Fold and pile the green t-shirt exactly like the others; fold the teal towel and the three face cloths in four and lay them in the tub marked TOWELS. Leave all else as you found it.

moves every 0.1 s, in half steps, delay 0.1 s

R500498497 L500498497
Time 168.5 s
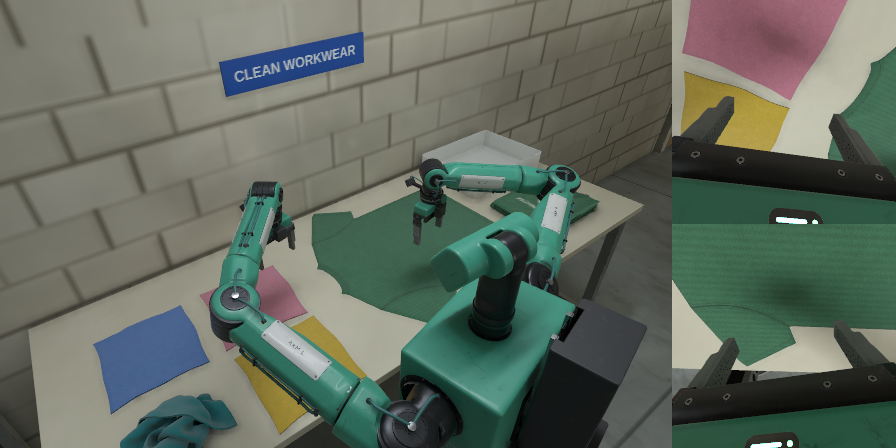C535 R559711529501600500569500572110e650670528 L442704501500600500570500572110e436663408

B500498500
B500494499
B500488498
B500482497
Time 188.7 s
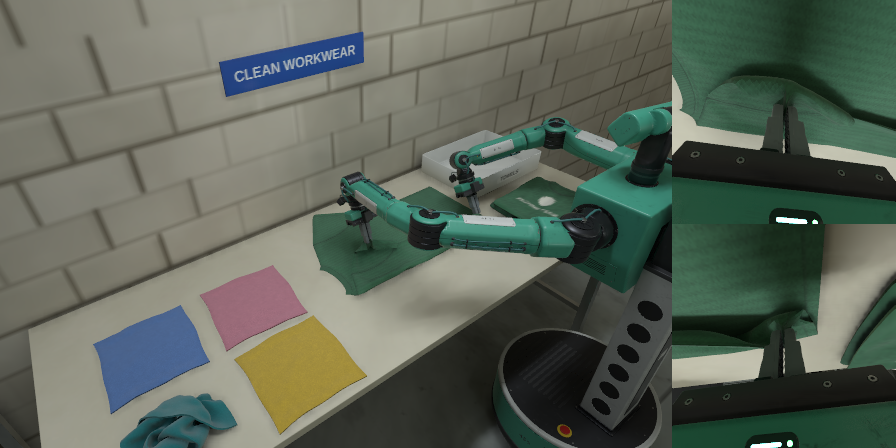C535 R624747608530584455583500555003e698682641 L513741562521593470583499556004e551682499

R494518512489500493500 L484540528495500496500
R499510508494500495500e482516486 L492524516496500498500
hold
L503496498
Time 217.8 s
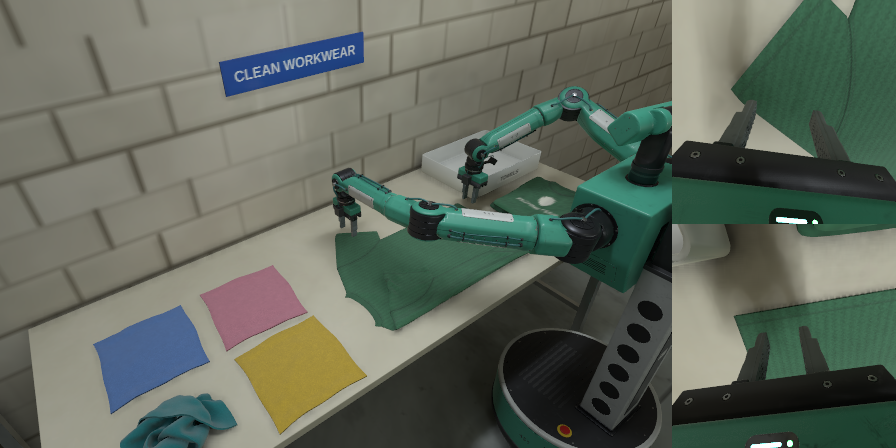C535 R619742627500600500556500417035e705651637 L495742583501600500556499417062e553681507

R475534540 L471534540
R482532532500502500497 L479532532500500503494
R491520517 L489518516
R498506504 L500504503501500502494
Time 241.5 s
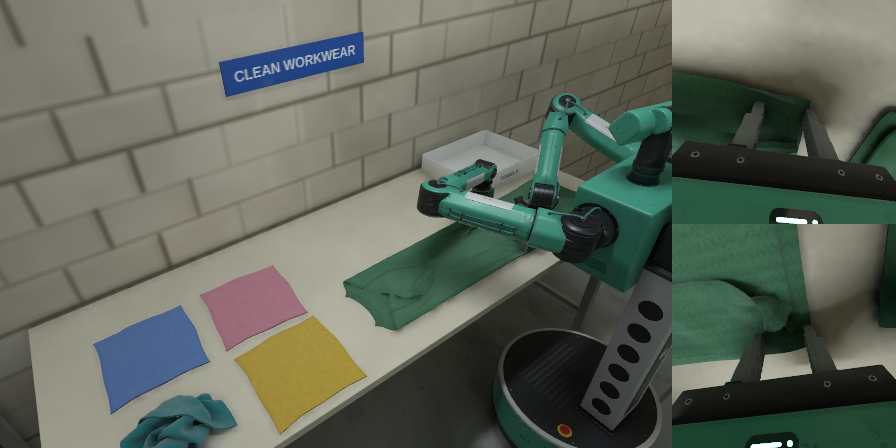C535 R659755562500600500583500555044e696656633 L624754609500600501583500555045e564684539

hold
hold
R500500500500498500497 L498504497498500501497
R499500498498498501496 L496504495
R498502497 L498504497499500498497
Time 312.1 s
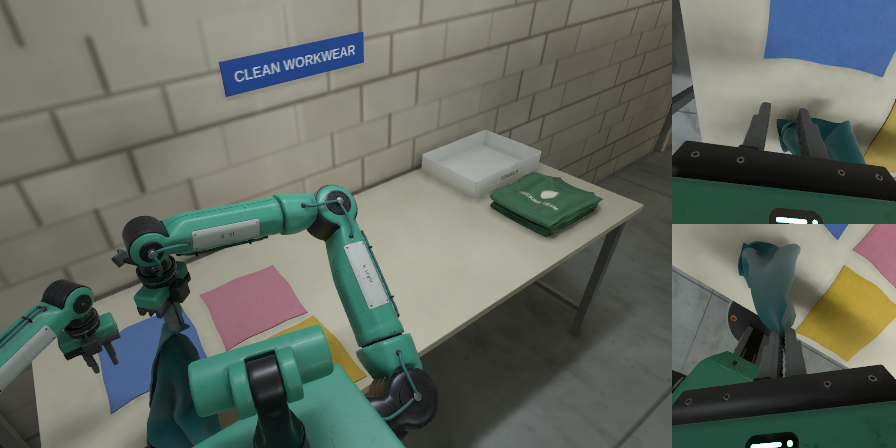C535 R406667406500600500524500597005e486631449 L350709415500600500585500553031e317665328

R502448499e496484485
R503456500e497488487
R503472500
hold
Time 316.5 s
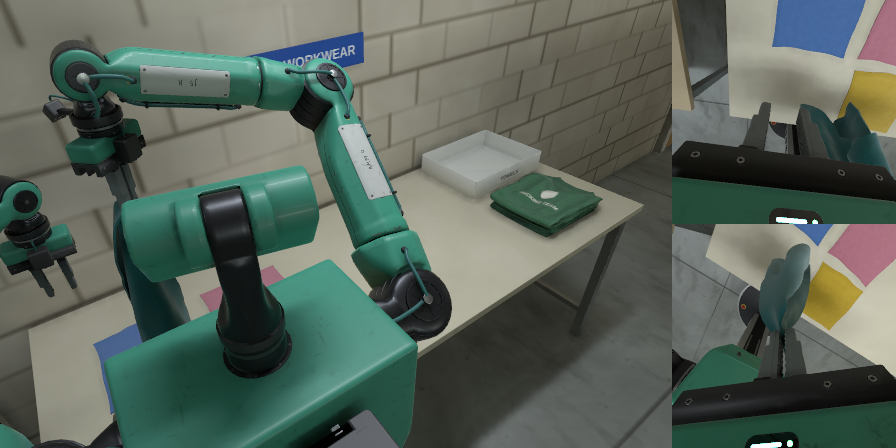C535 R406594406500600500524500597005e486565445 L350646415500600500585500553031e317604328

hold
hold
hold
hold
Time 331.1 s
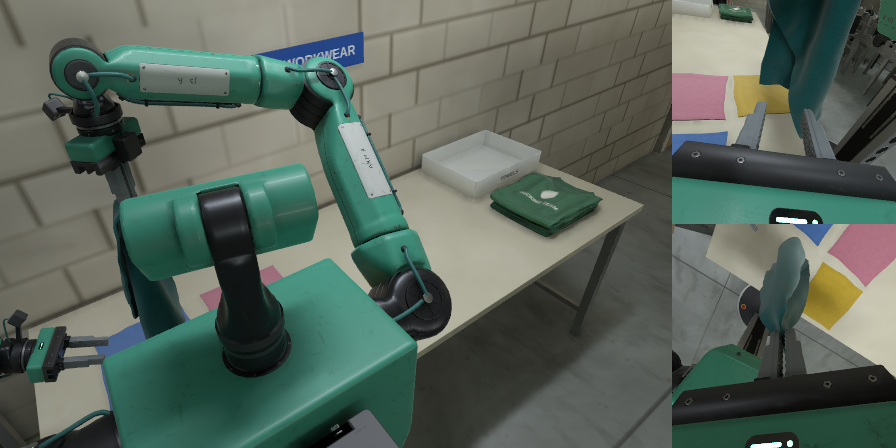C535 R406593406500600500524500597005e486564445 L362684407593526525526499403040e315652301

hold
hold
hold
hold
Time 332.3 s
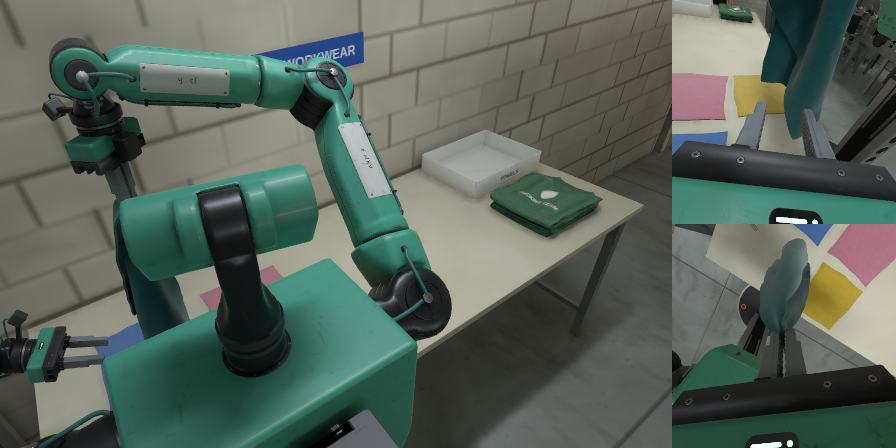C535 R406593406500600500524500597005e486564445 L362684407593526525526499403040e315652301

hold
hold
hold
hold
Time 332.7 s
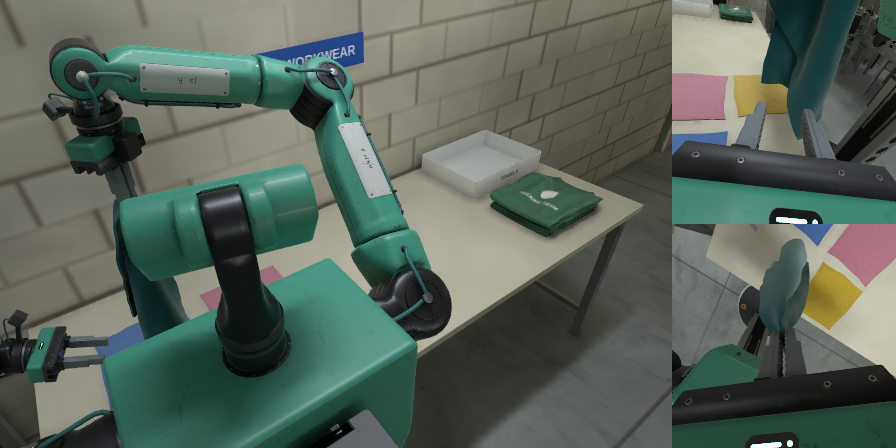C535 R406593406500600500524500597005e486564445 L362684407593526525526499403040e315652301

hold
hold
hold
hold
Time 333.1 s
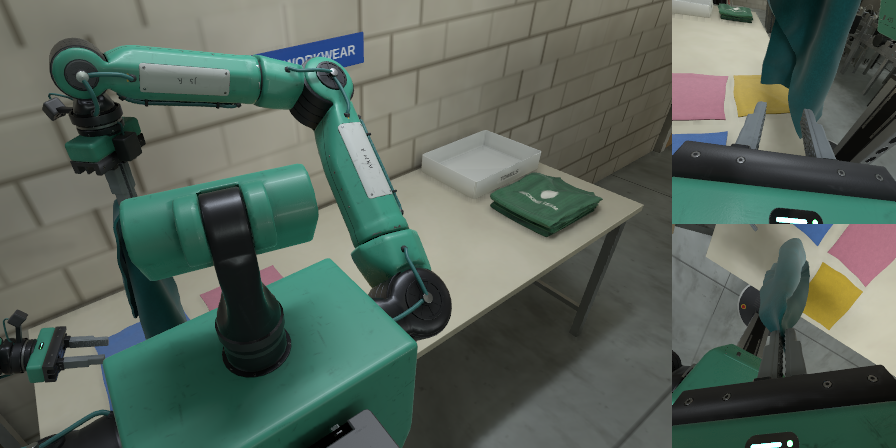C535 R406593406500600500524500597005e486564445 L362684407593526525526499403040e315652301

hold
hold
hold
hold
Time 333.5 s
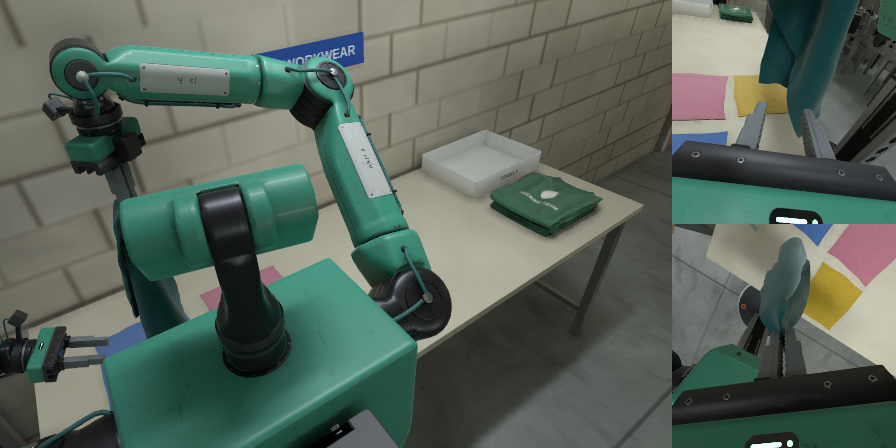C535 R406593406500600500524500597005e486564445 L362684407593526525526499403040e315652301

hold
hold
hold
hold
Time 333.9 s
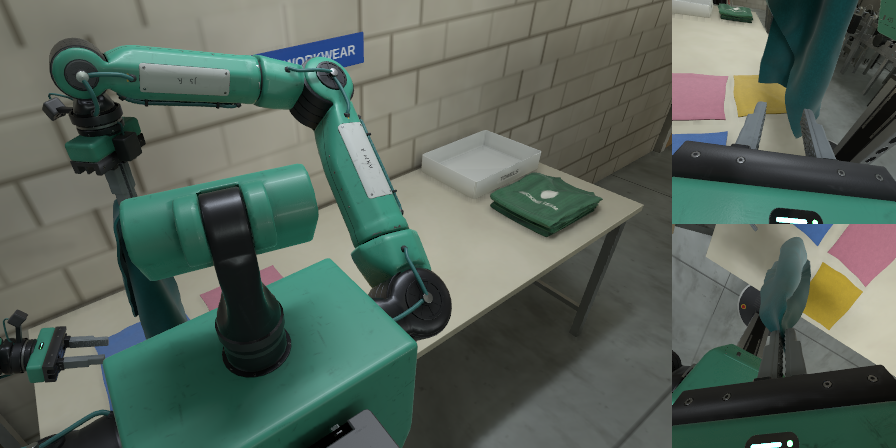C535 R406593406500600500524500597005e486564445 L362684407593526525526499403040e315652301

hold
hold
hold
hold
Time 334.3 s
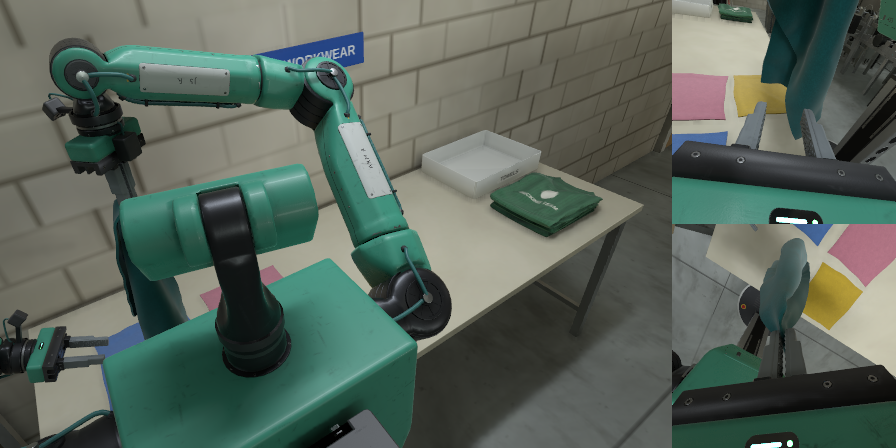C535 R406593406500600500524500597005e486564445 L362684407593526525526499403040e315652301

hold
hold
hold
L504498502
L509500511501506502500
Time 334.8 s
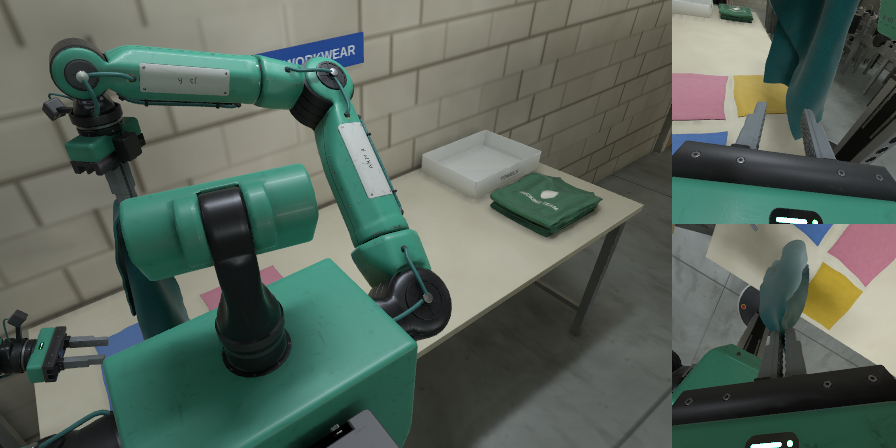C535 R406593406500600500524500597005e486564445 L362684407593526525526499403040e315652302

L515502519501514502500
L520504525501518502500
L520504530501520504500
L521504534501522504500
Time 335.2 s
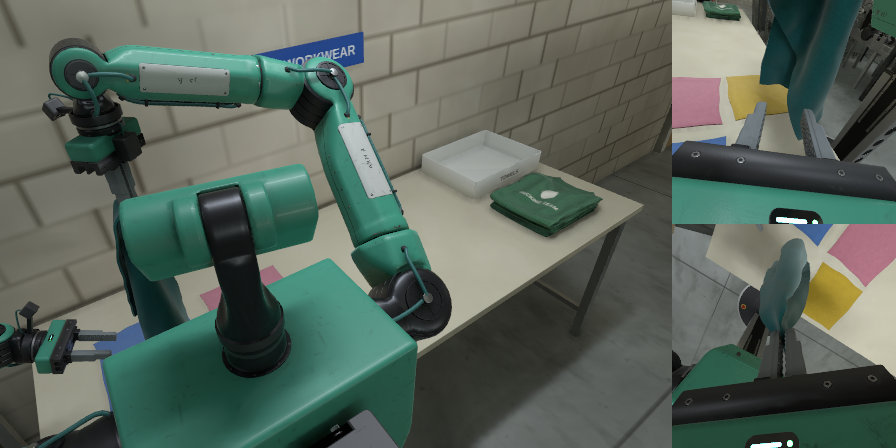C535 R406594406500600500524500597005e486564445 L364685411595526515516500401040e316654309

L523504536501526504500
L527506538501528504500e518508592
L528506539501528504500e522502597
L531508540501528504500e528502598
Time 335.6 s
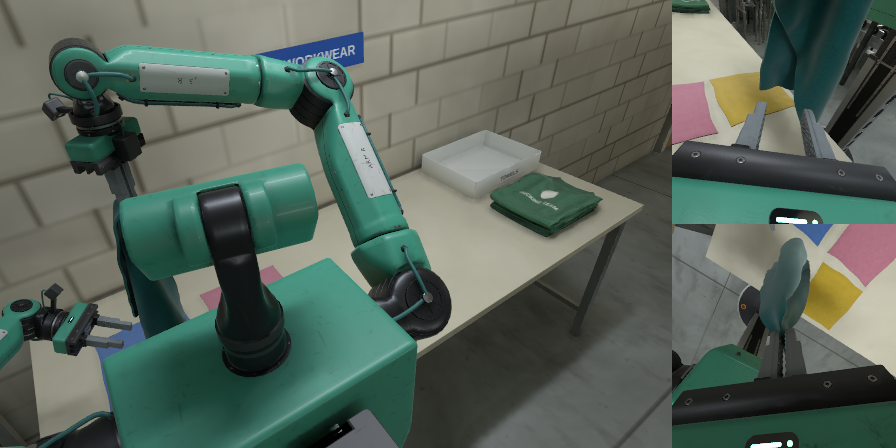C535 R406593406500600500524500597005e486564445 L369687419596529497496501400040e318656326

L532506538501530504500e534502595
L536508533501532504500e538498597
L537506532502532506500e542498594
L541506527502532506500e546500588
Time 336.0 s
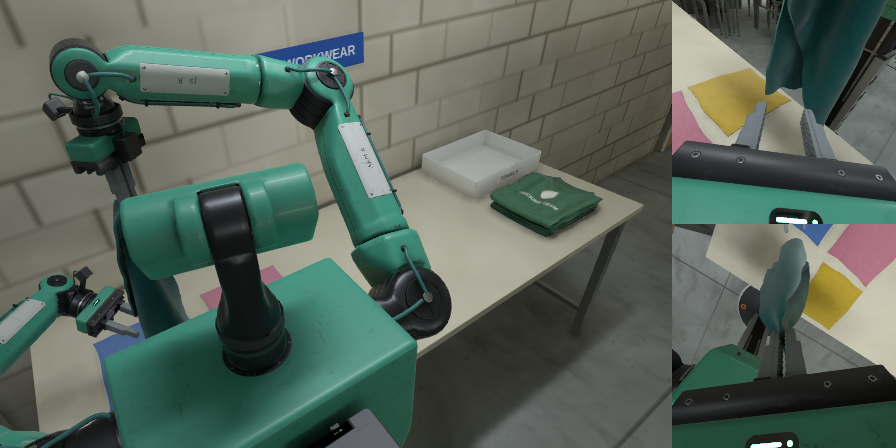C535 R406594406500600500524500597005e486564445 L375689427592532476474501404040e325656346

L543506520501532504500e548500582
L547510514501530504500e549500573
L550512509501528504500e546500563
L554516498501524504500
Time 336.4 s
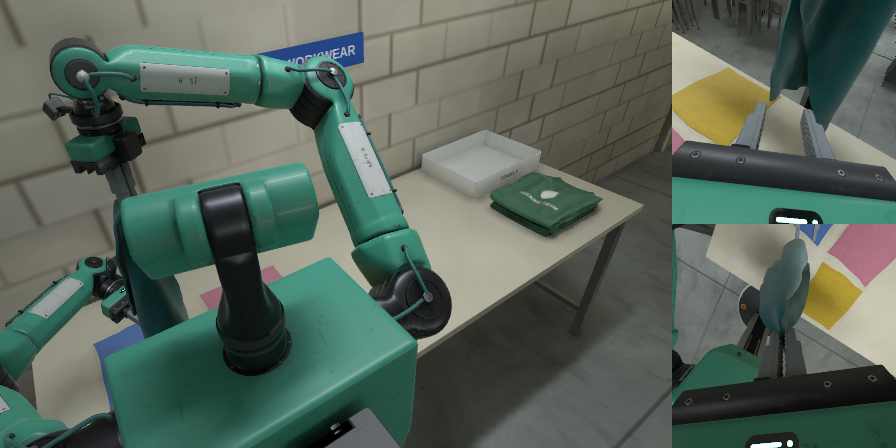C535 R406593406500600500524500597005e486564444 L384691432582535456452501412040e334656362

L557518489501518504500
L557520476501512502500
L555522467501506502500
L547522466
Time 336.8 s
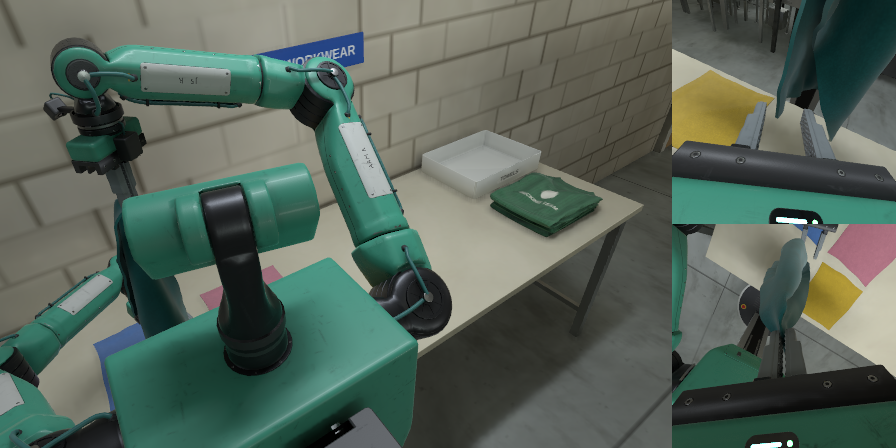C535 R406593406500600500524500597005e486564444 L396696429576537446442500419040e339658368

L539518472500500500500e498512491
L525508483
hold
hold
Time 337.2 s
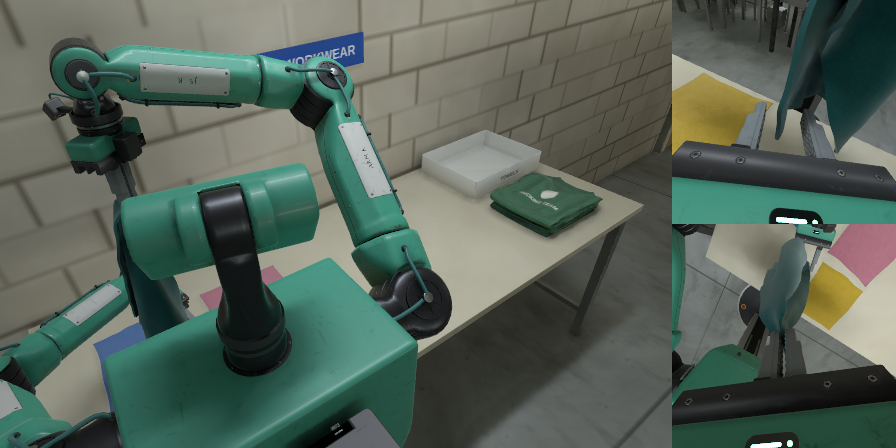C535 R406593406500600500524500597005e486564445 L402699424575537446441500419040e338661365

hold
hold
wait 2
L500500497
hold
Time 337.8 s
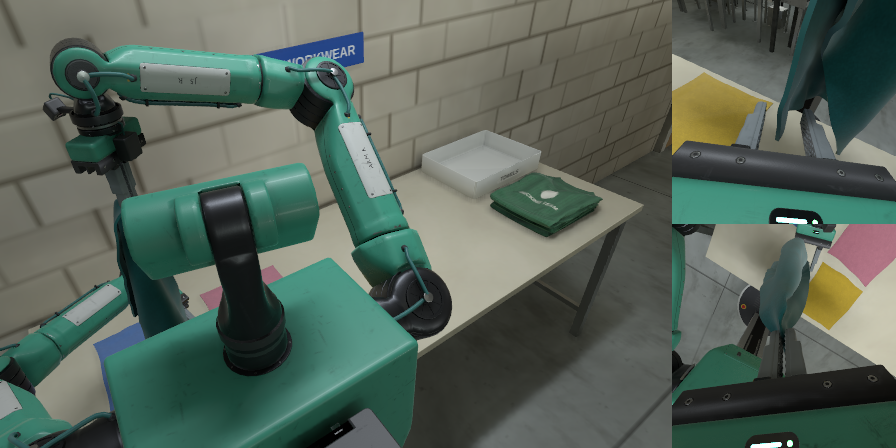C535 R406593406500600500524500597005e486564445 L402699424575537446442500419040e338661365

hold
hold
hold
hold
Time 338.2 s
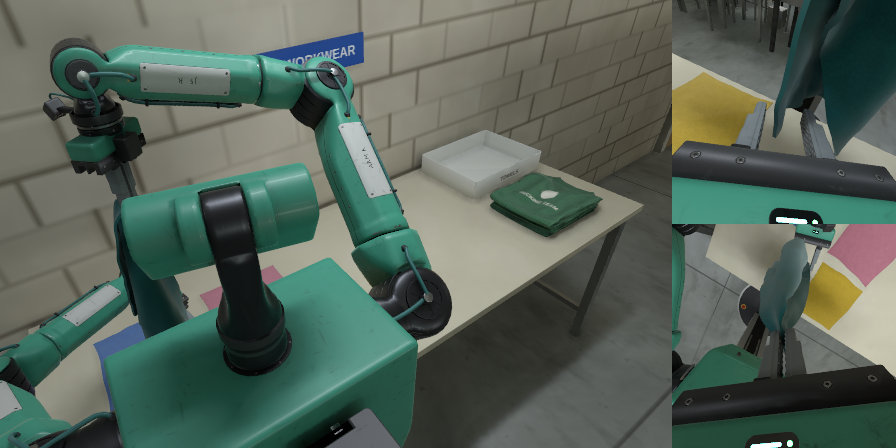C535 R406593406500600500524500597005e486564445 L402699424575537446442500419040e338661365

hold
L503498498500500500492
hold
L502498499500500500492
hold
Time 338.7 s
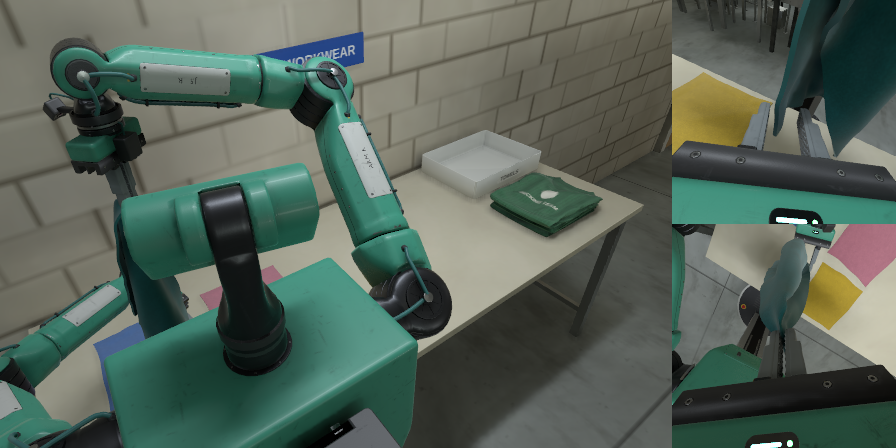C535 R406593406500600500524500597005e486564445 L402699424575537446442500419032e338661364

L502498499500500500492
hold
L503498498500500500493
hold
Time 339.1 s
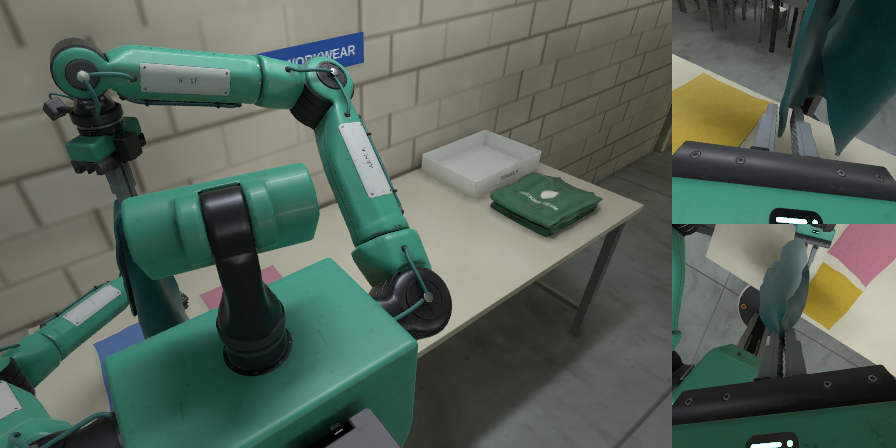C535 R406593406500600500524500597005e486564445 L402699424575537446442500419016e338661365

L502498499501500502497
hold
L502498499500500500497
hold
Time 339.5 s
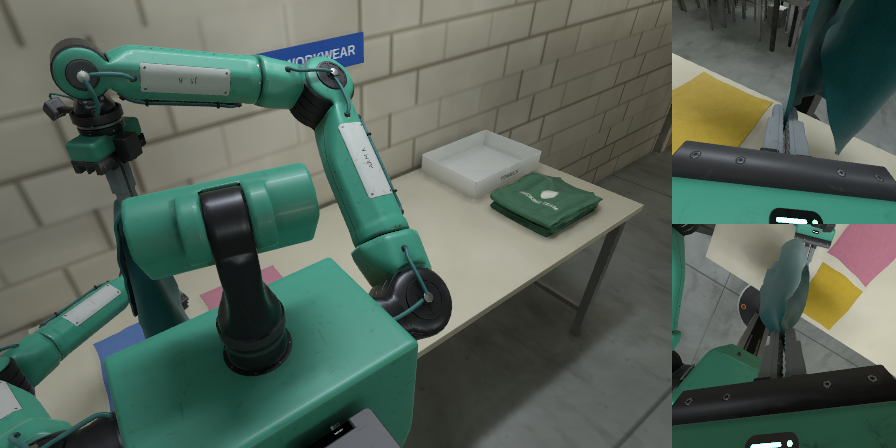C535 R406593406500600500524500597005e486564445 L402699424575537446442500419004e338661364

hold
hold
hold
hold
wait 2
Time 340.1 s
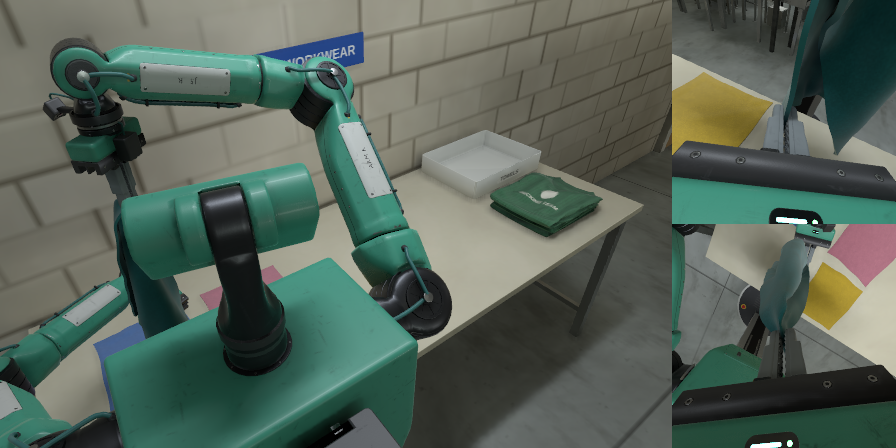C535 R406593406500600500524500597005e486564445 L402699424575537446442500419003e338661364

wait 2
R504498499 L500496497
R512498506 L492488493501496504500
R524498514 L481478489503492508500
R532500518 L476470486506488511500
R536500520 L473466485506486511500
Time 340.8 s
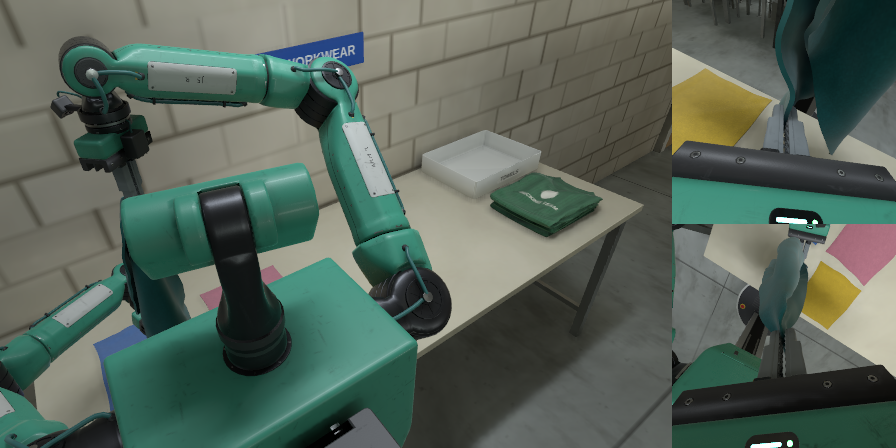C535 R409594408500600500524500597005e488565446 L399696422576541449445499417003e335659362

R537500525 L468462485504486512500e465466461
R538502526 L465462481504486512500e465462461
R541506527 L462460481505484514500
R545508528e544514521 L461458479505482514500
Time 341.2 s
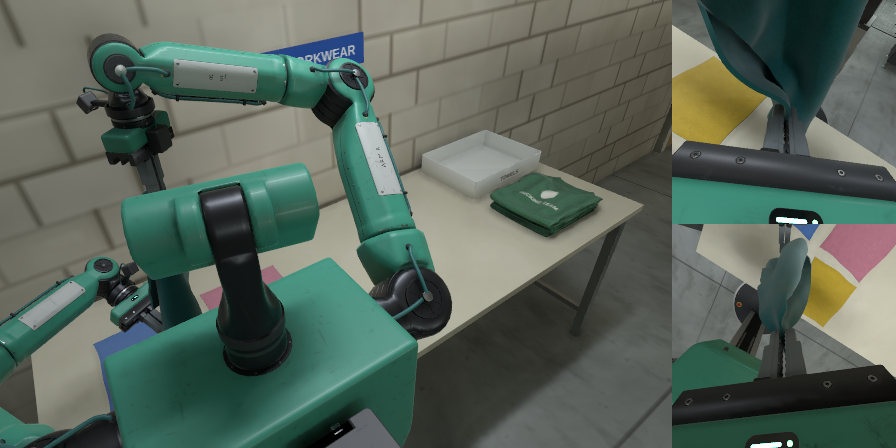C535 R417594414500600500524500597005e496567450 L392689419577549459454498411003e327652353

R545510528e547514522 L461454479505482516500
R545516528e546520523 L460452478505482516500
R545524531e544526524 L459452476506480518500
R545528531500502500500e546528523 L460452475505478519500
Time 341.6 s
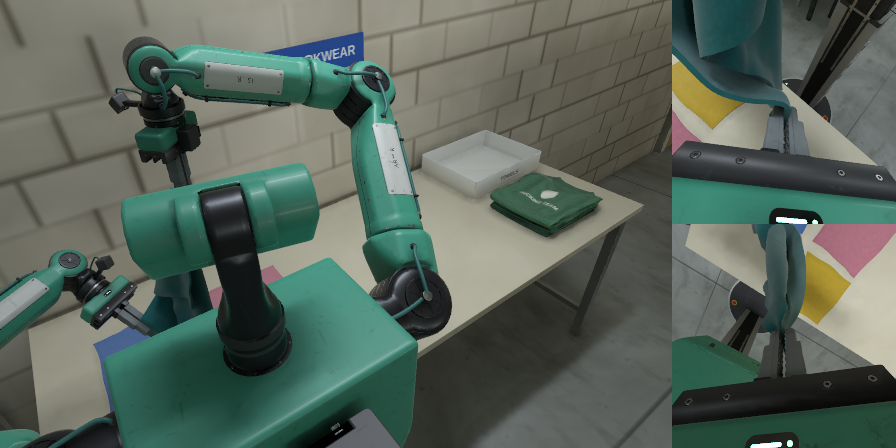C535 R426598420500600500524500597005e506570455 L383679415575560472467498406003e320644341

R543532530e546530523 L462452474505478519500
R542536528e543532523 L465452471503478520500
R542540528500502500500e543532520 L471452469503476523500
R540542529 L475454468503474523500
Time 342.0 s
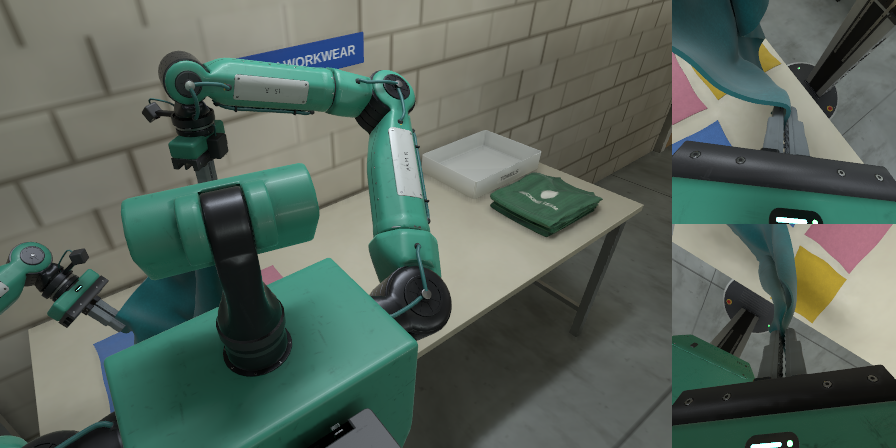C535 R434606427500600499525501597005e516576459 L374669409568572487484497401003e314635327

R539544528500502500500 L480456465500472523500
R538544526503502500500 L485460464498472524500
R537546525503502500500 L490464465498474524500
R536548523500502500500e539532511 L495466464498474524500
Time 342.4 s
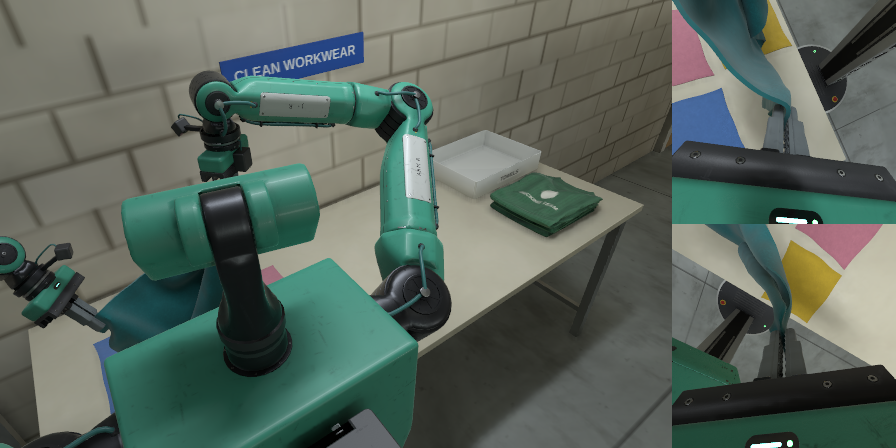C535 R442616433500600500526500597005e526583463 L370660402556583500505497400003e312627314

R532548521e537530509 L496468465496472524500
R529548521500504500500 L497470467496474524500
R528548519 L498472468494476525500
R523548517 L500474470494476525500
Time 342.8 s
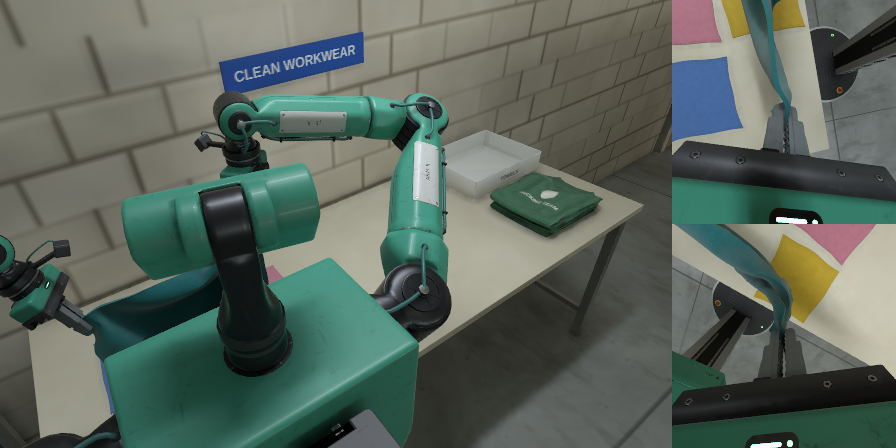C535 R449626437500600500528501596005e534590465 L368654395539592508525497403003e312620306

R522548516500502500500 L502478473493476523500
R519544515 L503484478493478523500
R519542511502502499500e522522503 L504486479490480523500
R516540511502504499500e521516501 L505488481489482521500
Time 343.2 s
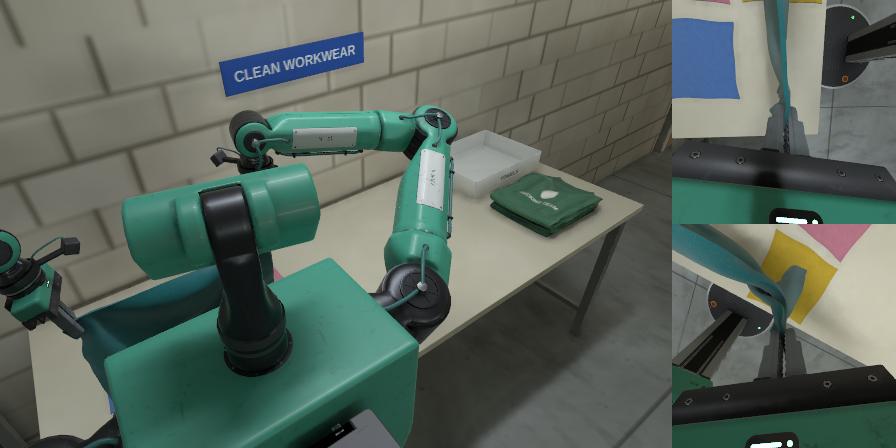C535 R453637441500600499529501596005e540597466 L368650389521597508541499409003e313615304

R515538509 L505492484490484520500
R515536509 L506494485492486519500e504472522
R513532507501502502500 L507494487491486517500
R512526506 L506492488492488516500
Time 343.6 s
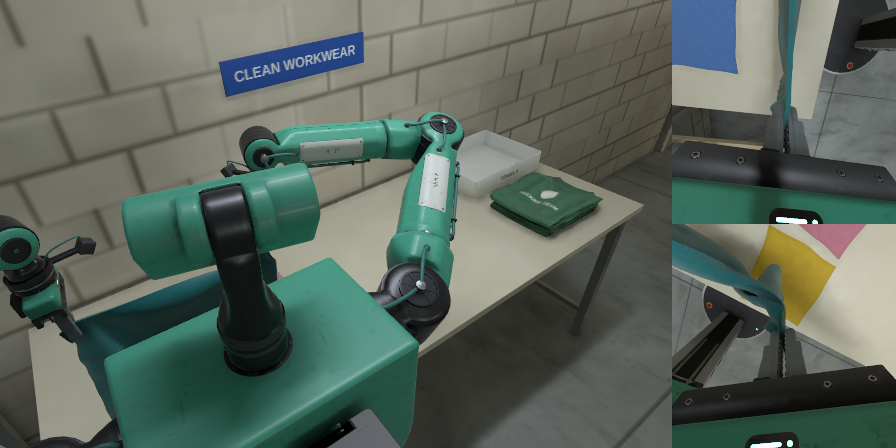C535 R456645443500600500530500595005e544601466 L369649386506600503552500415003e313610309

R508514504 L504494492496492508500
R503504500
hold
hold
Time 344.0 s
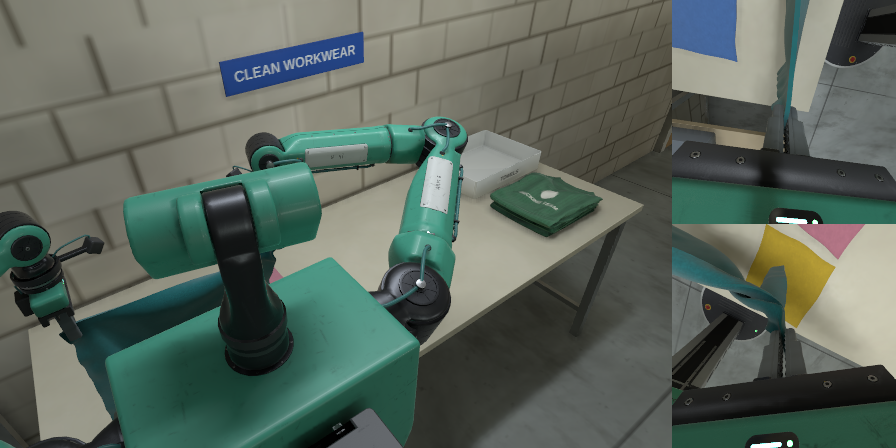C535 R457648444499600500530500595005e546603466 L370648385500600500556500417003e314607311

hold
hold
hold
hold
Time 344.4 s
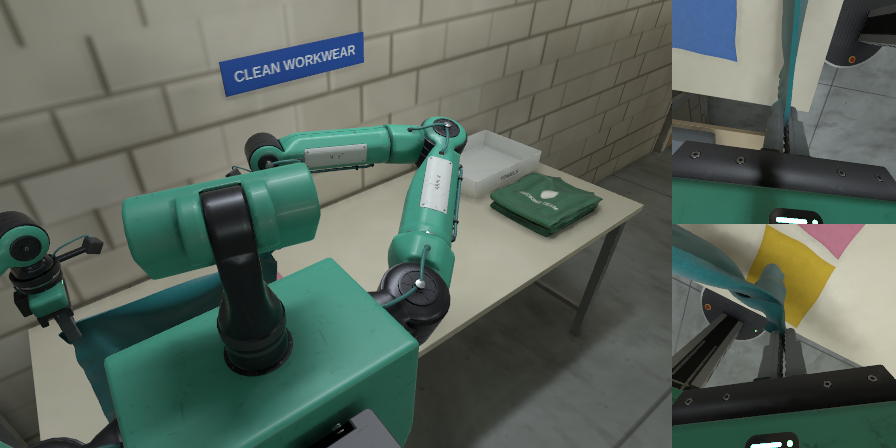C535 R457648444500600500530500595005e546603466 L370648385501600500556500417003e314607311

hold
hold
hold
hold
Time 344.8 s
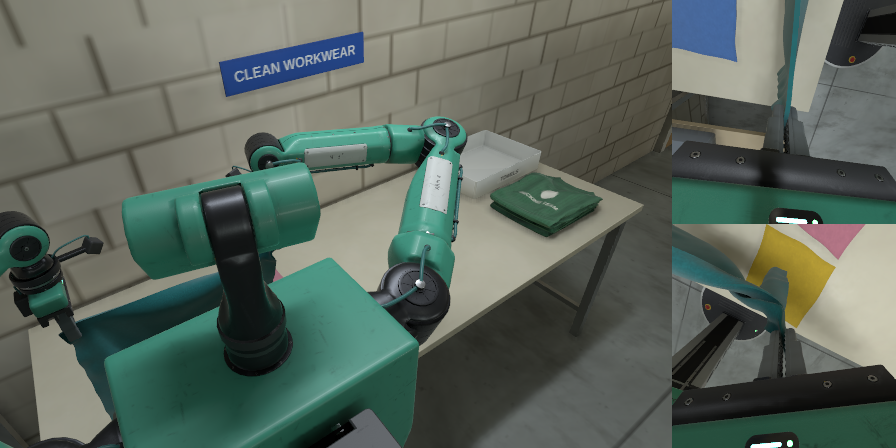C535 R457648444500600500530500595005e546603466 L370648385501600500556500417003e314607311

hold
hold
hold
hold
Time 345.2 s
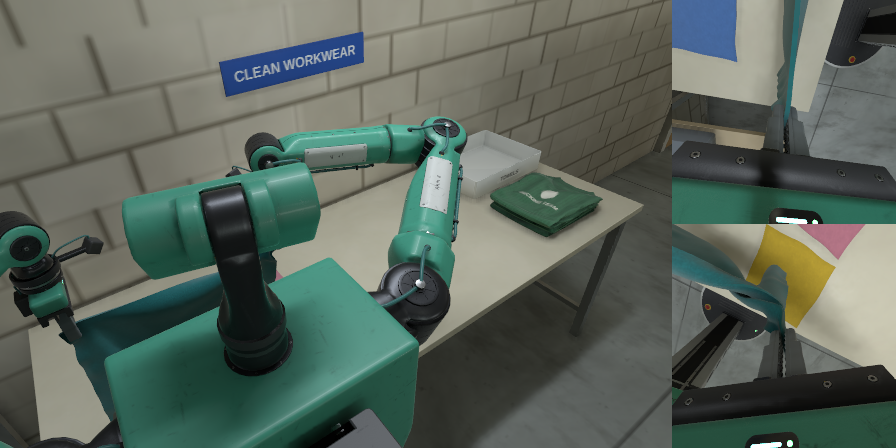C535 R457648444500600500530500595005e546603466 L370648385501600500556500417003e314607311

hold
hold
hold
hold
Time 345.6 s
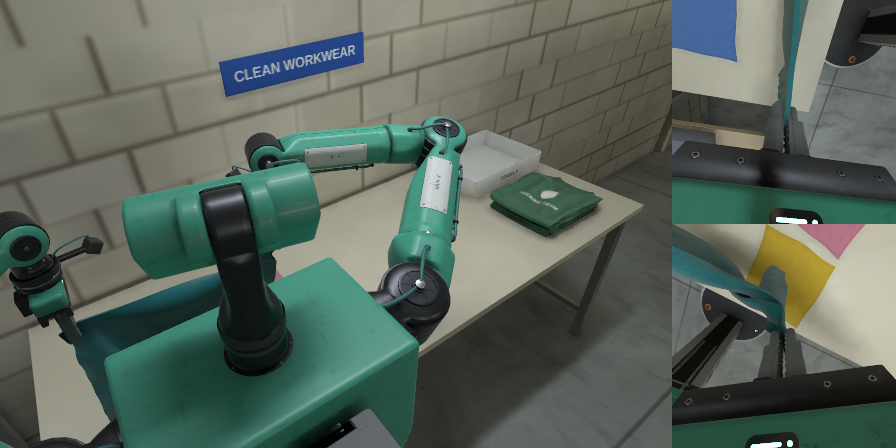C535 R457648444500600500530500595005e546603466 L370648385501600500556500417003e314607311

hold
hold
hold
hold
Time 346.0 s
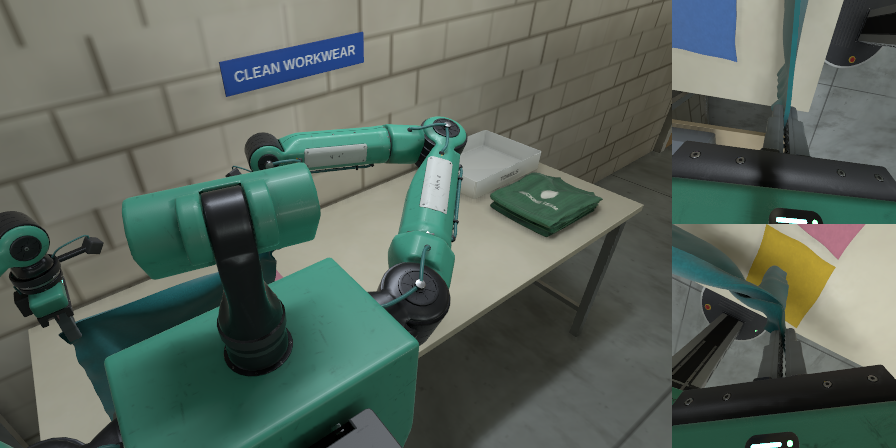C535 R457648444500600500530500595005e546603466 L370648385501600500556500417003e314607311

hold
hold
hold
hold
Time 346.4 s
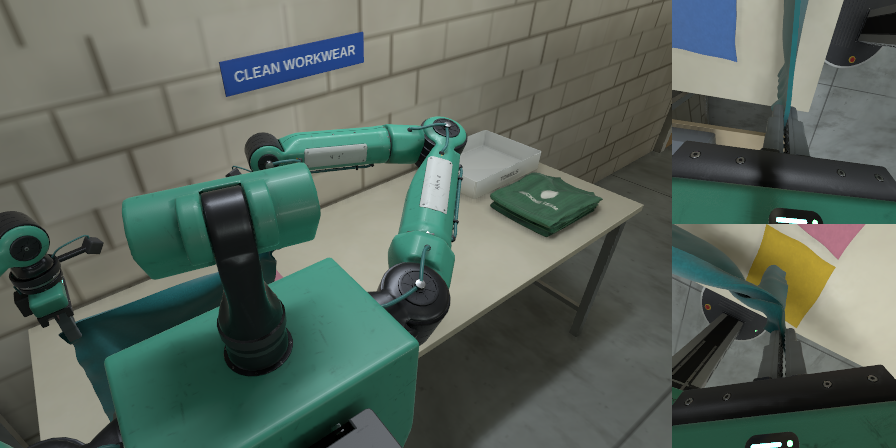C535 R457648444500600500530500595005e546603466 L370648385501600500556500417003e314607311

hold
hold
hold
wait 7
B500498500
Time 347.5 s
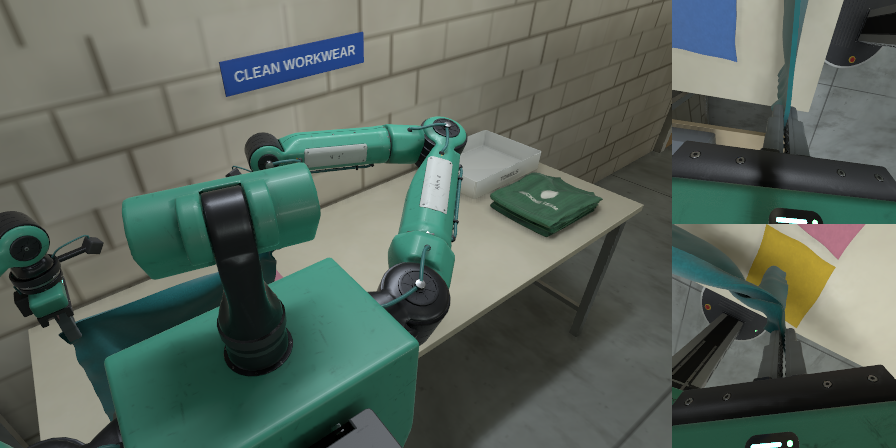C535 R457648444500600500530500595005e546603466 L370648385501600500556500417003e314607311

B500493500
B500487500
B500482501
B500477501
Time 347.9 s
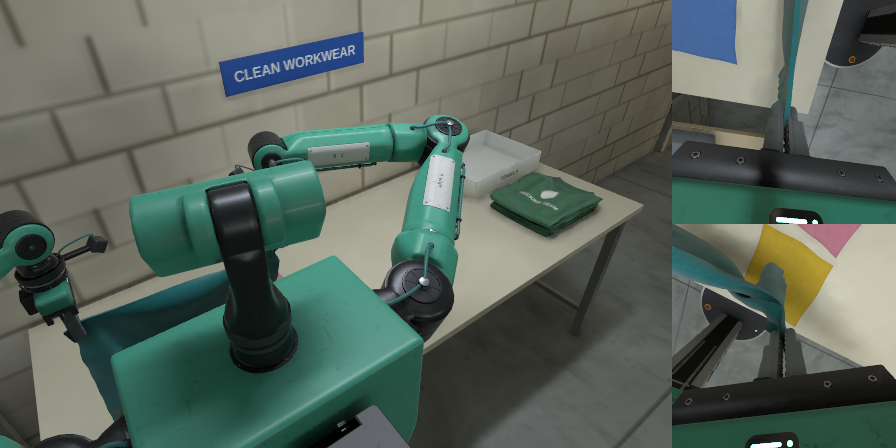C535 R459648446500600500530500595005e549603468 L372648387501600500556500417003e316607313

B501471500
B501466500
B500461501
B500457501
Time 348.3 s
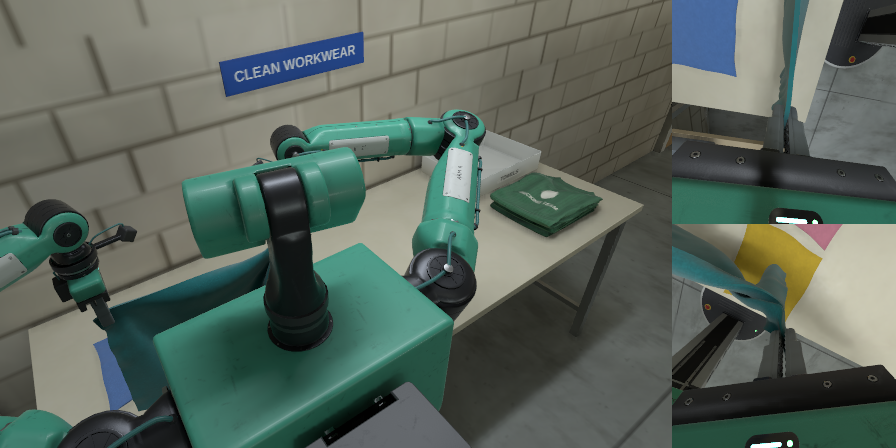C535 R470648453500600500530500595005e558603474 L383648394501600500556500417003e326607319

B501452501
B501448501
B501444501
B501441501
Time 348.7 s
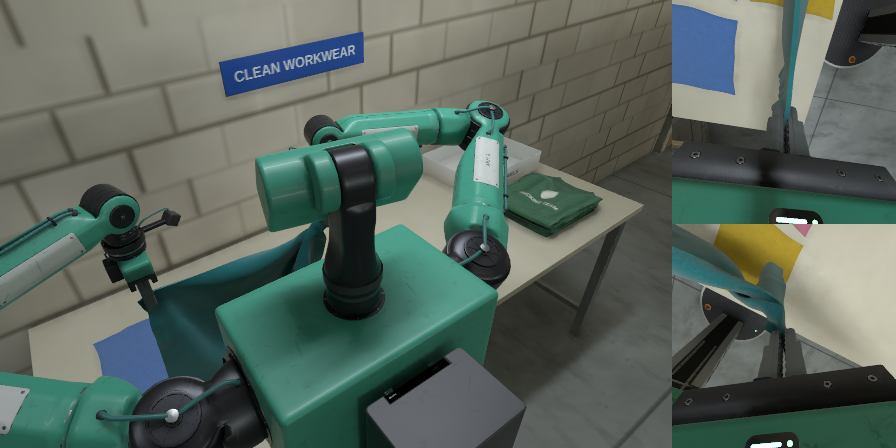C535 R487648465500600500530500595005e575603486 L401648405501600500556500417003e343607330

B500438501
B500434501
B501432501
L504498499 B501430501
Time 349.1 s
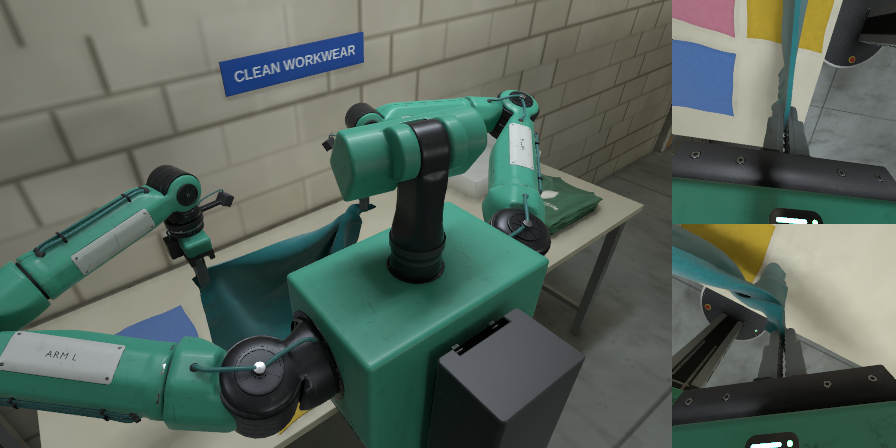C535 R510648479500600500529500596005e597603501 L424648420501600500557500418003e366607344

B501428501
B501427501
B501426501
B501425501
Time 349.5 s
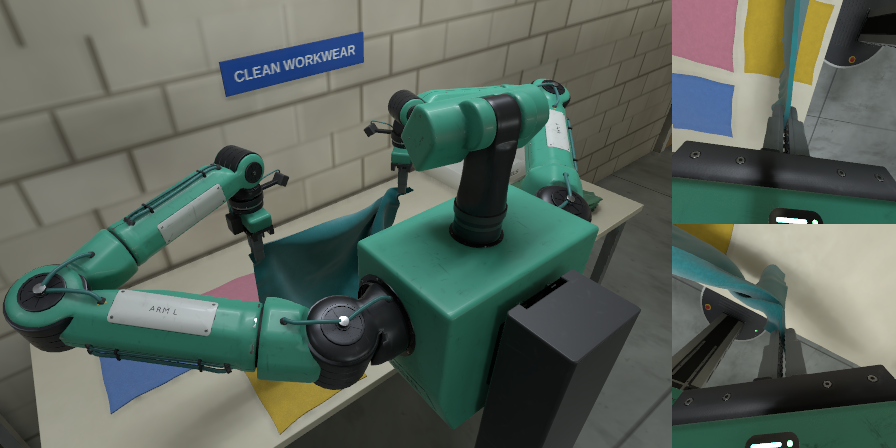C535 R536648497500600500529500596005e622603518 L450648437501600500557500418003e391607361

B501424501
B501425501
B501426501
B501427501
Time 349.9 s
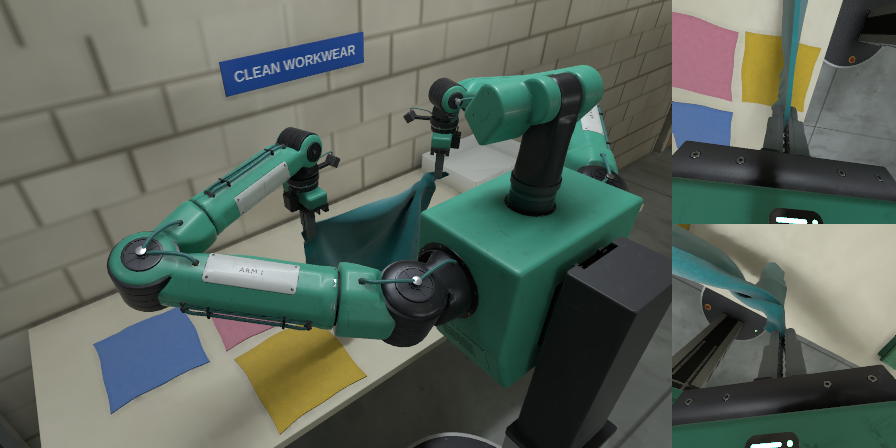C535 R563648515500600500529500596005e648603536 L477648455501600500557500418003e418607378

B501429502
B501430502
B500433501
B500435500
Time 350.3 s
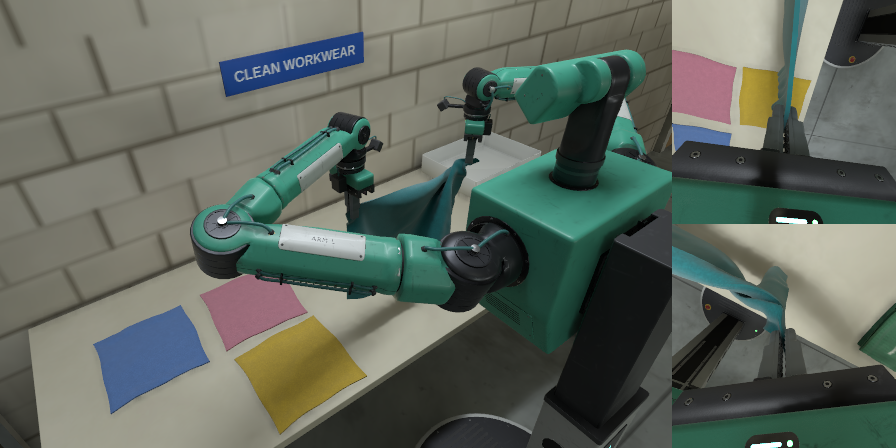C535 R587648532500600500528500596005e673603554 L502648472501600500558500418003e444607395

B501438501
B501440501
B500445501
B500449501
